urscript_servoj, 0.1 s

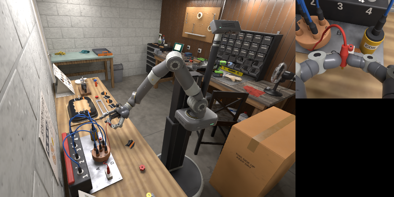R joints 96 31 -22 120 100 53 -63, -63 -632 143, 25 -79 -57, -95 -30 0, 7, tips 0 -18 157, 30 94 177, 0 12 160, -30 95 176. Torso joints 790. Base. Camera 818 -740 867, -80 35 -49, 37 93 5
servoj([1.6716, 0.5343, -0.3844, 2.1016, 1.7432, 0.9320, -1.1071])
rq_move(244)
set_thumb([0.000, -0.018, 0.157])
set_index([0.030, 0.094, 0.177])
set_middle([0.000, 0.012, 0.160])
set_ring([-0.030, 0.095, 0.176])
set_torso([0.790])
set_base([0.000, 0.000, 0.0000])

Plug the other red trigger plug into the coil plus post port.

servoj([1.6432, 0.5999, -0.3699, 2.1317, 2.0371, 1.0407, -1.3297])
rq_move(255)
set_thumb([0.000, -0.013, 0.155])
set_index([0.030, 0.095, 0.176])
set_middle([0.000, 0.004, 0.156])
set_base([0.000, 0.000, -0.0001])
